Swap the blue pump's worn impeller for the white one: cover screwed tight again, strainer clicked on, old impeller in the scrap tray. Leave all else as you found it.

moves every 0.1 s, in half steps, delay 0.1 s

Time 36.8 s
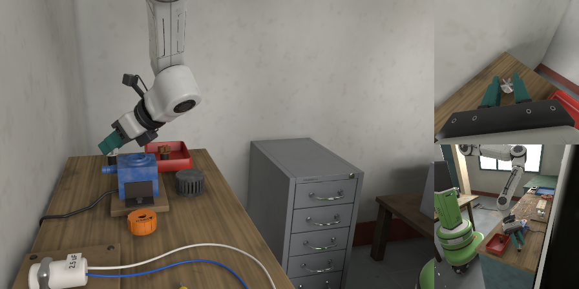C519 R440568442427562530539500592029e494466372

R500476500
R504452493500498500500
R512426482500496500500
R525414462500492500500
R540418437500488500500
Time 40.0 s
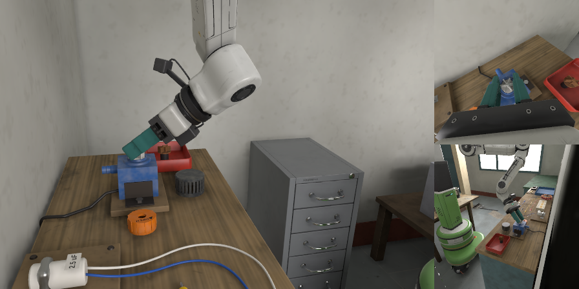C519 R463557406422562513517500599033e508457342

hold
hold
hold
hold
R502496500
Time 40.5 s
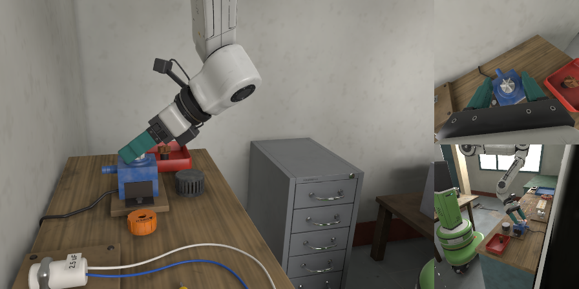C519 R462557406423562513517500599063e508457342

R502486500
R500474498
R500464490505496497500
R504464480512488490500
R509476467523476478500
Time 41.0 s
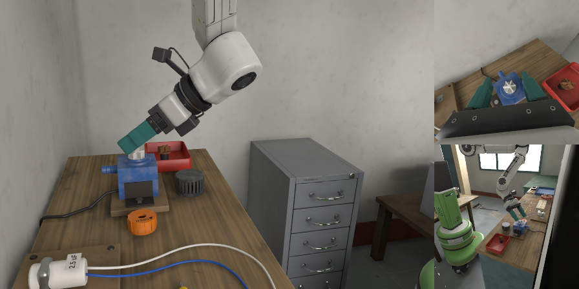C519 R463551404423563513515497599063e508452341

R511490457535464469500
R513502450543448460500
R515512450549434453500
R515518452547426453500e520478484
R516526454543422452500
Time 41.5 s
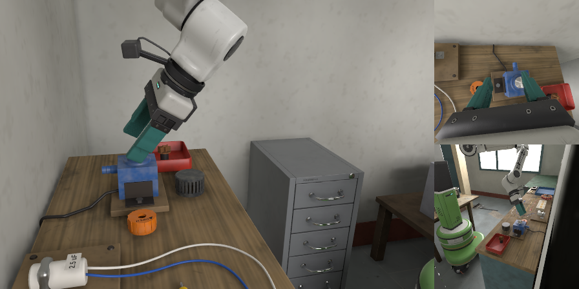C519 R466551393443582509465467587063e517444332

R518530457537418453500
R515534458531416453500e511526486
R516538465522414454500e514558481
R517542469516414454500e507566485
R516542475510420461500e498560502
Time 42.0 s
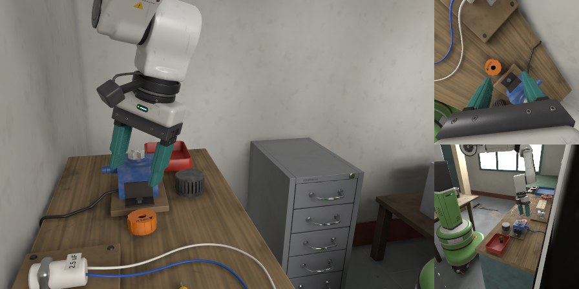C519 R470559382478597503406478526063e520448329

R513542476505432468500e492550509
R510538482501452478500e489540512
R507532487499472485500e494528507
R503518495499486494500e494516507
hold
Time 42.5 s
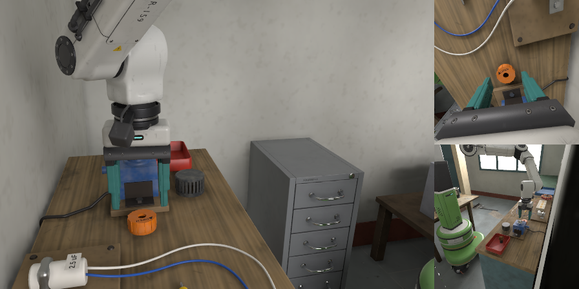C519 R472569377500600500402500479063e519460330

hold
hold
hold
R502516500
R502534500e506536499
R502542500e508554502
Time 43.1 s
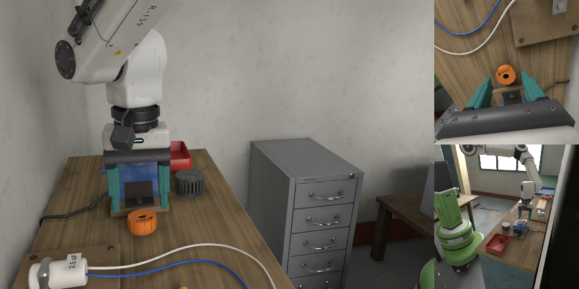C519 R472571377500600500402500478063e519461330

R500538500e508544502
R500524500
hold
hold
hold
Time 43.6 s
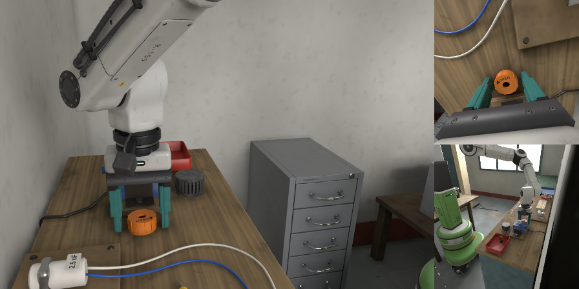C519 R472578377500600500402500478063e520470331

R500500500500502500475
hold
hold
hold
hold
hold
